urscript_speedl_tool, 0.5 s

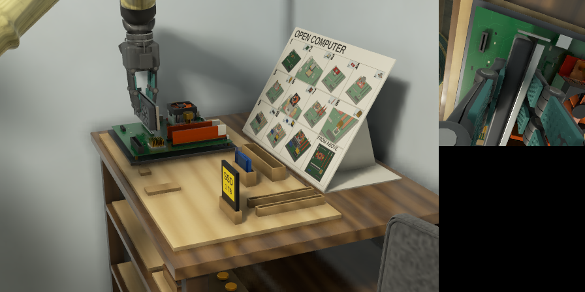R -192 437 1501, 0 100 0, 93 0 37, 24. Camera 544, 0 35 94, 100 1 0

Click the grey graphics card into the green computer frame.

speedl(in_tool([-0.002, 0.003, 0.023, 0.08, 0.00, 0.01]), a=5)
rq_move(254)
